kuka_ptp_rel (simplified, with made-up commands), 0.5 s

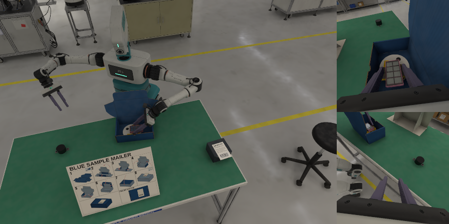R joints 98 66 -83 91 -62 78 -43, 514 -264 144, 19 54 -82, 94 -34 0, 40. L joints 120 90 -126 122 -66 46 -40, 425 247 52, 36 -62 -69, -86 -50 0, 66. Torso joints 256. Base. Camera 1193 831 1182, -63 -28 -72, -39 92 -1

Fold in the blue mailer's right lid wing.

L: PTP_REL {A1 4.31, A2 1.31, A3 7.83, A4 -0.19, A5 2.84, A6 10.33, A7 4.64}
